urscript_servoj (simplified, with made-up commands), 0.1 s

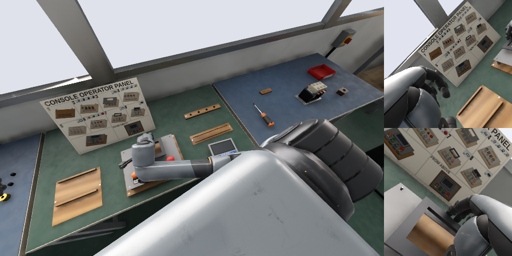R joints 10 15 -58 102 -21 -84 72, 463 -9 80, 2 -4 -100, 98 -18 3, 96, tips 17 -14 121, 29 101 125, 6 101 124, -17 100 121. L joints 49 129 -72 138 109 -22 -9, 419 394 291, 0 0 -100, -91 42 0, 19, tips 18 -21 108, 26 -70 109, 6 -44 75, -13 -40 67. Torso joints 824. Base. Head -33 57. Camera 109 -37 715, 45 -29 -84, -54 -84 0
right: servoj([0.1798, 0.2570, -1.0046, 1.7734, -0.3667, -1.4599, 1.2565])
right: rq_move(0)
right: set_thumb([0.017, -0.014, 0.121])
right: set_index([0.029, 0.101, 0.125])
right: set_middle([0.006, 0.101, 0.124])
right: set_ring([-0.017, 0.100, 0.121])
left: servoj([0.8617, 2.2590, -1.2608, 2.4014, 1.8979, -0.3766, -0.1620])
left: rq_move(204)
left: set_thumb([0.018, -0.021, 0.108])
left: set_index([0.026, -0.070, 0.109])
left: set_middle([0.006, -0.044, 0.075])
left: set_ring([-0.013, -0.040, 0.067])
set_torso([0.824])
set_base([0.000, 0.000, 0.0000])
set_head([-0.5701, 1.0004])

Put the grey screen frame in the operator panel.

right: servoj([0.1934, 0.2438, -1.0206, 1.7346, -0.3759, -1.4689, 1.2511])
right: rq_move(33)
right: set_thumb([0.017, -0.010, 0.122])
right: set_index([0.029, 0.098, 0.125])
right: set_middle([0.006, 0.098, 0.124])
left: servoj([0.8623, 2.2589, -1.2616, 2.4008, 1.8995, -0.3766, -0.1640])
left: rq_move(203)
left: set_thumb([0.018, -0.022, 0.108])
left: set_middle([0.006, -0.044, 0.074])
set_base([0.000, 0.000, 0.0002])
set_head([-0.5686, 1.0002])
